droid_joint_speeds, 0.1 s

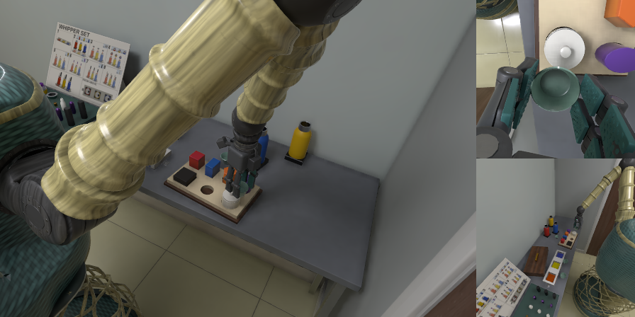R joints 168 36 -9 139 -62 -37 -36, 466 -376 134, 2 -1 -100, 96 -28 2, 49. Torso joints 635. Base. Camera -137 -627 765, 71 32 -63, 48 -87 10

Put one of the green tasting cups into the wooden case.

[-0.34, -0.31, 0.51, 0.06, 0.13, 0.19, 0.42, 0.66, -0.003, 0.000, 0.000, 0.00]
